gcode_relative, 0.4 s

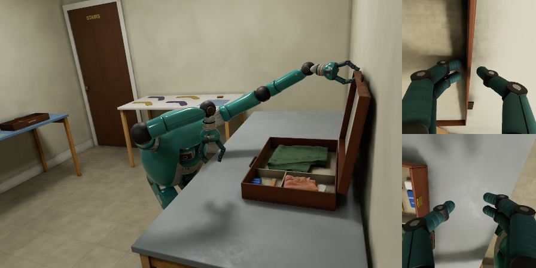R 472 -104 970, 0 -1 -100, -75 -66 1, 46, tips 0 -32 146, 12 31 147, -12 31 146. L 763 585 1257, 98 15 -10, 9 4 99, 24, tips 0 21 146, 12 -20 146, -12 -20 147. Base. Camera 1458 -863 1506, -77 55 -31, 61 79 -10

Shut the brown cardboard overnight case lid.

T1 G91 G1 X0.0 Y0.0 Z0.0 A0.0 B0.0 C0.0 S45.7
T2 G91 G1 X0.0 Y0.0 Z0.0 A0.0 B0.0 C0.0 S9.4
T2 M100 (thumb) 0.0 -9.0 -0.2
T2 M100 (index) 0.0 8.5 -0.4
T2 M100 (middle) 0.0 8.2 -0.1
